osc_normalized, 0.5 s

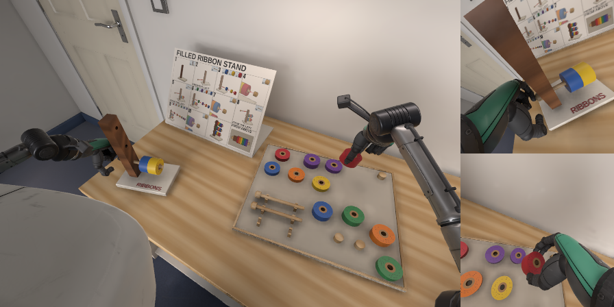R 674 -389 118, -1 19 -98, 84 -52 -10, 44, tips 15 17 124, 24 75 125, 6 76 125, -10 41 58, -21 40 53. L 560 318 67, 0 -17 -98, -100 4 -1, 18, tips 16 -24 106, 17 -70 107, 6 -43 74, -10 -40 66, -21 -39 59. Base. Camera 178 -152 601, 67 17 -72, 20 -98 -4

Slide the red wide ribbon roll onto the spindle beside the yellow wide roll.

[-0.247, 0.675, 0.120, 0.523, 0.050, -0.079, 0.39, -0.006, 0.006, 0.000, 0.000, 0.000, 0.000, 0.000, 0.000, 0.000, -0.006, 0.006, -0.006, -0.002, 0.005, -0.008, 0.000, 0.000, 0.000, 0.000, 0.000, 0.000, 0.62, 0.000, 0.000, 0.000, 0.001, -0.007, 0.004, 0.000, 0.000, 0.000, 0.000, 0.000, 0.000, 0.000, 0.000, 0.000, 0.000, 0.000, 0.000]
